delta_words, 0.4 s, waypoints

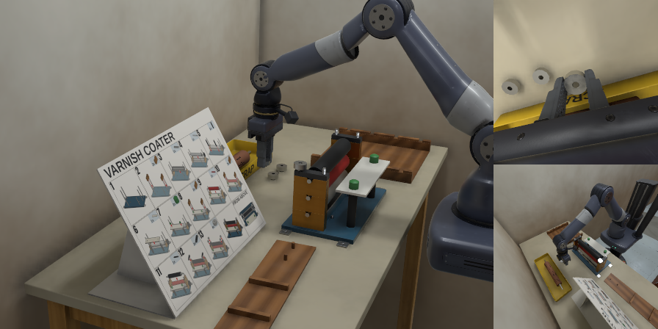R 56 632 1635, -1 100 0, -45 0 -89, 27. Base. Camera 705, 1 37 93, 100 -2 0

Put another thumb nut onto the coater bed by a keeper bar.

R right 14 up 102 near 28 tipaway 1 ccw 51 close 26 B500500500
